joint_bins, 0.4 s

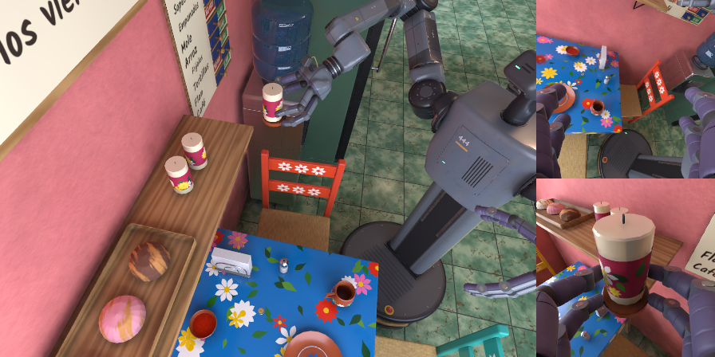R joints 53 131 -31 131 -83 37 -56, 549 -402 641, 88 -9 -46, -10 -99 0, 48, tips 22 -34 175, 22 34 175, -22 39 176, -22 -40 176. L joints 4 64 37 129 -61 90 -88, 397 202 620, 32 -72 -62, -73 -61 32, 151, tips 22 88 176, 22 -88 176, -22 -88 176, -22 88 176. Torso joints 727. Camera 950 202 1302, -30 -50 -81, -85 52 0

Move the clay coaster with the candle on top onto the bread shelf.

98 106 140 101 113 125 127 57 128 128 128 128 128 128 128 128 128 128 128 128 128 128 129 129 128 128 128 255 128 128 128 128 128 128 128 128 128 128 128 128 128
